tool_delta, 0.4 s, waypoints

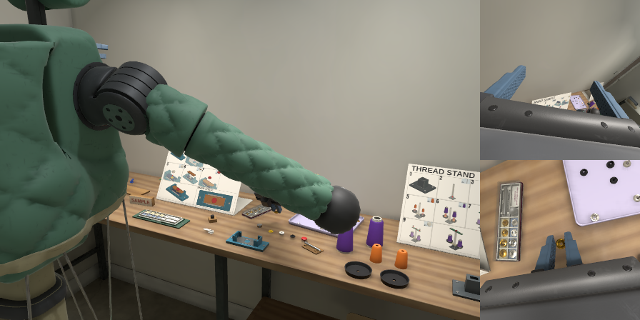R 143 641 1434, 33 82 47, 82 0 -58, 17. L -600 32 1768, 92 12 37, 39 -33 -86, 110. Base. Camera 711, 0 29 96, 100 1 0

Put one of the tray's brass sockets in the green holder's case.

R439377439509499487483 L500500500 B500500500
